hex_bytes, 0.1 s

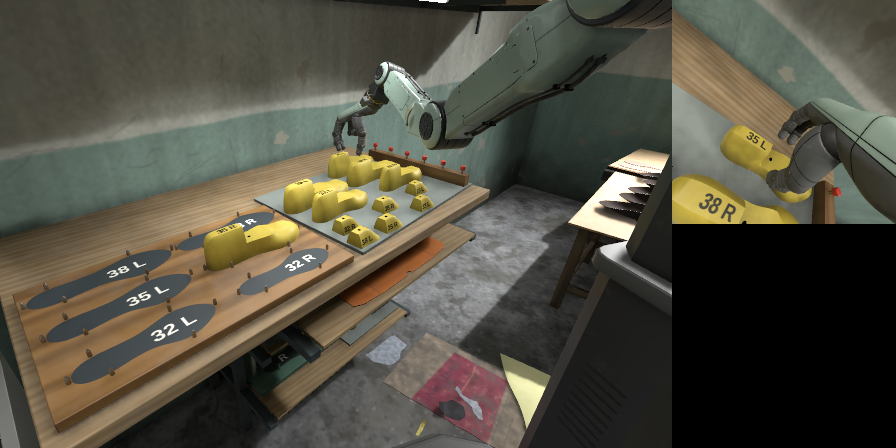R 53 354 1170, 0 100 0, -74 0 68, 58, tips 20 18 149, 31 94 150, 8 95 150, -13 48 80. Base. Camera 444, 1 48 88, 100 -2 0

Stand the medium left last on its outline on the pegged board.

7FE7FE8918008008007F7800800800800800800800800800800800800800800800
